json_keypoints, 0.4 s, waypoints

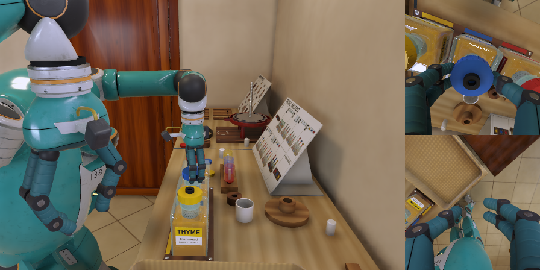R 303 -430 337, 1 -1 -100, -64 -77 0, 32, tips 0 -25 145, 12 24 146, -12 24 146. L 412 -19 179, 0 -1 -100, -27 96 -1, 48, tips 0 33 145, 12 -33 146, -12 -32 146. Base. Camera 461 -728 544, -3 94 -34, 100 3 0
{"right": {"points": [302.3, -429.0, 457.3, 319.5, -410.2, 337.3, 286.3, -449.8, 337.4], "thumb": [0.0, -24.7, 145.1], "index": [11.5, 24.1, 146.3], "middle": [-11.5, 24.0, 146.5]}, "left": {"points": [411.4, -18.0, 298.5, 402.7, 14.1, 178.2, 421.0, -51.8, 178.8], "thumb": [0.0, 33.2, 144.5], "index": [11.5, -32.8, 146.2], "middle": [-11.5, -31.9, 146.1]}, "base": [0.0, 0.0, 0.000]}

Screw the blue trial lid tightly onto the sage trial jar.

{"right": {"points": [301.5, -429.1, 457.3, 318.7, -411.1, 337.1, 285.9, -450.4, 337.4], "thumb": [0.0, -24.1, 145.0], "index": [11.5, 24.2, 146.2], "middle": [-11.5, 23.6, 146.5]}, "left": {"points": [411.9, -18.4, 298.5, 401.7, 17.9, 178.4, 422.0, -55.6, 178.7], "thumb": [0.0, 37.8, 144.9], "index": [11.5, -37.4, 146.5], "middle": [-11.5, -36.5, 146.3]}}
